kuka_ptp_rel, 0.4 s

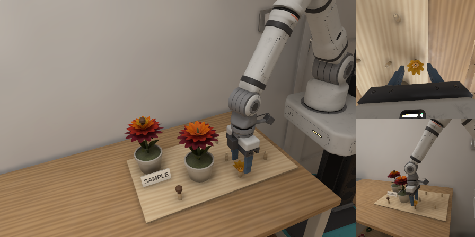R joints -21 32 113 0 35 15, 512 175 870, -1 0 -100, -10 99 0, 60. Torso joints 489. Camera 833 745 1449, -19 -83 -53, -96 27 -8

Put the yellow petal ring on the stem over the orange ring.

PTP_REL {A1 0.00, A2 0.32, A3 0.05, A4 0.00, A5 -0.37, A6 0.00}
